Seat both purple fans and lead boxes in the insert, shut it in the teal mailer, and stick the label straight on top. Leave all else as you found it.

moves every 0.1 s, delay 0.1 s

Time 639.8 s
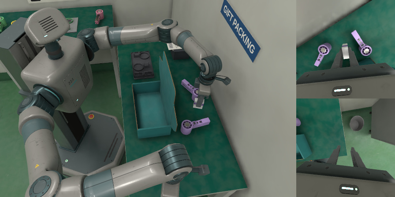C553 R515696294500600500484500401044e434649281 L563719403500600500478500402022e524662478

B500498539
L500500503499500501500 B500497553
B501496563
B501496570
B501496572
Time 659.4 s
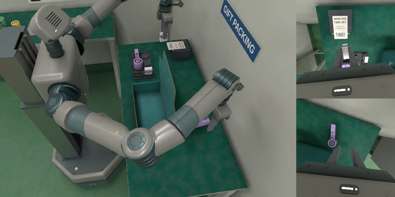C553 R561696359500600500527500404044e493649312 L524702519501600501526500403021e459657570

L443509439499505502500
L444514440499505502500
L445522442499506501500
L447530444498505501500e518501484
L450539448498505501500e522507481
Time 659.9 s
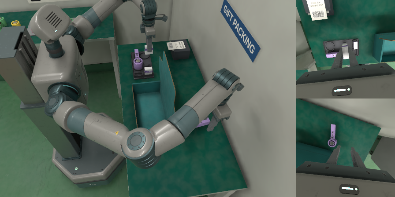C553 R561695359500600500527500404044e493649313 L498708492501600501518501402021e462655567

L455544453499505501500
L468535468499504501500
hold
L494506494
hold
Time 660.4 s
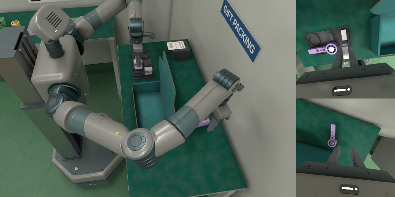C553 R561696359500600500527500404044e493649313 L485721477501600501512500401021e470658560

L498500499499500501500
hold
L499506500
L499518500
L498528500
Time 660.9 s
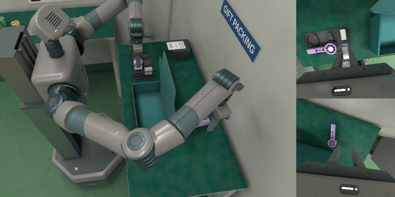C553 R561695359500600500527500404044e493649312 L485722477500600500512500401021e471659560

L498532500
L499529500
L499524500
L499518500
L499513500
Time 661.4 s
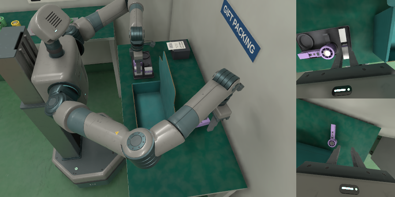C553 R561696359500600500527500404044e493649312 L485735477500600500512500401021e472666561

L499508501
hold
L499500500500500500511
hold
hold
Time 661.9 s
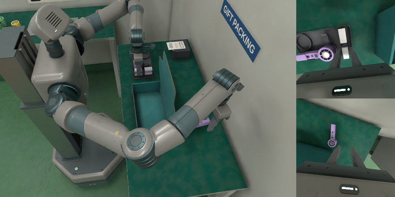C553 R561695359500600500527500404044e493649312 L484737477500600500512500401032e473669561

hold
L499500501
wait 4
L498499501
hold
hold
hold
R499517517499500504500 L499473500
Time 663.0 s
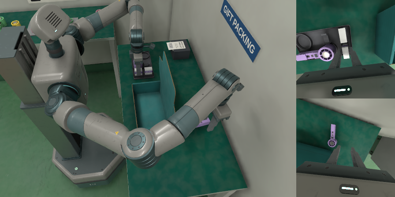C553 R561695359500600500527500404044e493649312 L484738477500600500512500401032e472669561

R499536533498500507500 L499451500
R499553546497500510500 L500452500
R499558549497500511500 L499472501
R498560548497500511500 L499491501
R498557543497500511500
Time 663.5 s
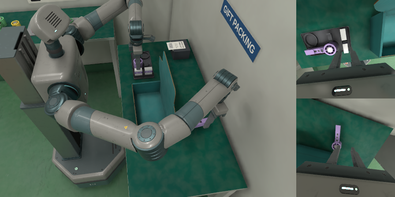C553 R561710371490599497527500404044e501655322 L484724477500600500512500401032e471661561

R498541530
R498521515499500504500
hold
hold
hold
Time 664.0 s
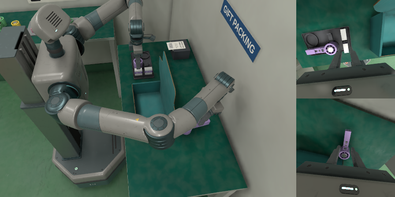C553 R561726383480598494527500404044e508663334 L484724477500600500512500401032e471661561

hold
hold
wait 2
R499498499
hold
hold
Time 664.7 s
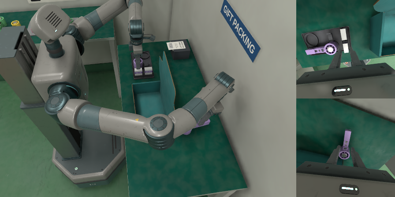C553 R561726383480598494527500404044e508663334 L484724477500600500512500401032e471661561

R498510500e501502502
R497520500e501507500
R495528500
R494529500500500500495
R494525499
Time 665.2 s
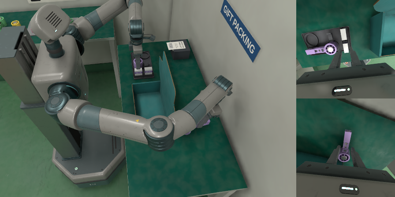C553 R560731383480598494527500404044e508665333 L484724477500600500512500401032e471661561

R494519499500500500495
R496510499
R497504500500500500495
hold
R499499500500500500495
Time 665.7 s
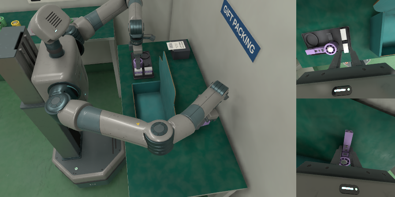C553 R559739383480598494527500404029e508668331 L484724477500600500512500401032e471661561

hold
R499499500500500499495
hold
R499499500500500500495
R499500500500500500500
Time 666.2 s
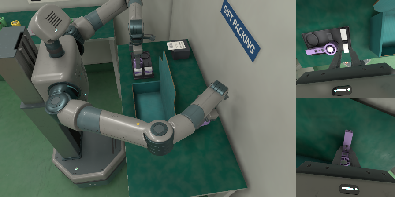C553 R559739383480598494527500404024e507668331 L484724477500600500512500401032e471661561

hold
R499499500
R500495500
R504475502
R507451505500501499500
R502435516500508499500
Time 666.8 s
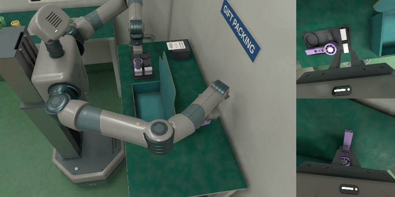C553 R560735383480598494527500404024e508668331 L484724477500600500512500401032e471661561

R492433528499516498500
R479442542499523497500
R471451550499527497500e497469515
R468461558500529497500e498472518
R469467563500530497500e501475526
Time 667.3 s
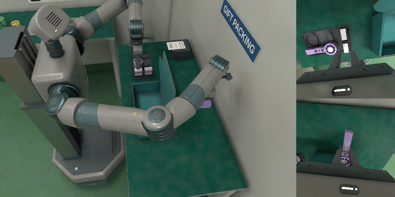C553 R554711397483599498501498400024e507655337 L484724477500600500512500401032e471661561

R473475569500530498500e503480534
R477481573500530498500e504482541
R482486575501530499500e505485547
R486489576501530499500e504487551
R490493577502530499500e504491555
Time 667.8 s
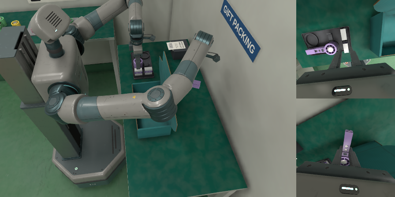C553 R545702427487599504458498409024e508645350 L484724477500600500512500401032e471661561

R492495577502530499500e502492558
R494497578502530499500
R494496578503530500500
R494497578503530500500
R494497577503530500500
